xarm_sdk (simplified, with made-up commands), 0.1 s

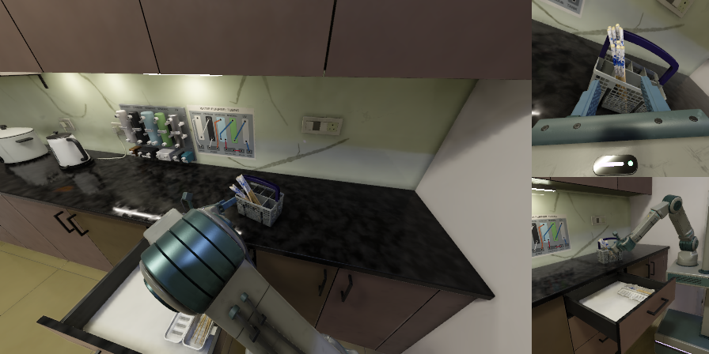R 532 339 1012, 86 -48 -16, -34 -78 52, 57. Base. Camera 13 156 1469, 84 6 -54, 7 -100 0
arm.set_servo_cartesian([532.0, 339.3, 1012.0, 107.0, -57.0, 46.5])
arm.set_gripper_position(437)
base.move(0.0, 0.0, 0.0)

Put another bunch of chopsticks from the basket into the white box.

arm.set_servo_cartesian([539.2, 334.9, 1012.6, 104.4, -57.8, 49.2])
